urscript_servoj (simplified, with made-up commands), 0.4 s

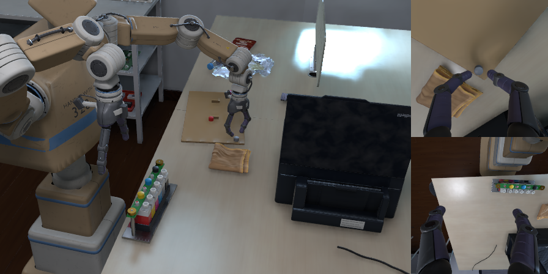R joints 153 36 -112 125 -76 49 85, 280 -248 386, 0 0 -100, 0 100 0, 126, tips 0 -74 146, 0 74 147. L joints 87 37 -120 51 -62 17 -23, 464 450 47, 0 0 -100, 67 74 0, 29, tips 0 23 146, 0 -22 147. Torso joints 499. Base. Camera 729 -1185 1094, -19 82 -55, 97 24 2
right: servoj([2.6750, 0.6350, -1.9588, 2.1874, -1.3210, 0.8593, 1.4899])
right: rq_move(0)
right: set_thumb([0.000, -0.074, 0.146])
right: set_index([0.000, 0.074, 0.147])
left: servoj([1.5260, 0.6443, -2.0930, 0.8865, -1.0860, 0.2999, -0.4047])
left: rq_move(197)
left: set_thumb([0.000, 0.023, 0.146])
left: set_index([0.000, -0.022, 0.147])
set_torso([0.499])
set_base([0.000, 0.000, 0.0000])

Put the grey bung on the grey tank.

left: servoj([1.5281, 0.6475, -2.0875, 0.9032, -1.0869, 0.2872, -0.3963])
left: rq_move(198)
set_base([0.000, 0.000, -0.0002])
